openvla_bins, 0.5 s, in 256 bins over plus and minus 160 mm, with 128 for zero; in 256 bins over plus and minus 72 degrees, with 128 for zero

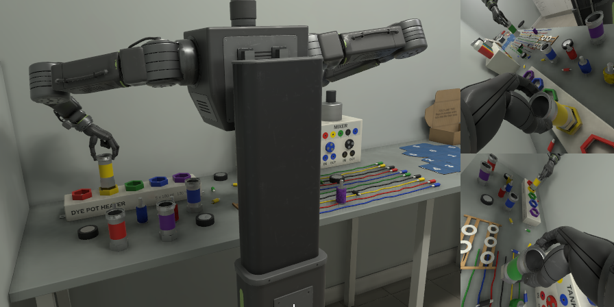R 213 -93 1352, 5 96 27, -98 0 18, 45, tips 13 10 104, 20 67 106, 5 67 105, -9 36 47, -18 35 43. L -430 12 1301, 4 96 27, -98 9 -17, 45, tips 13 -10 105, 20 -68 105, 5 -67 106, -9 -36 47, -18 -35 42. Base. Camera 528, -4 -96 -27

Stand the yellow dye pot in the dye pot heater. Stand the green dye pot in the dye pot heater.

128 128 128 128 128 128 95 128 128 128 128 128 128 128 128 128 128 128 128 128 128 128 129 137 130 128 128 128 95 128 128 128 128 128 128 128 128 128 128 128 128 128 128 128 128 128 128
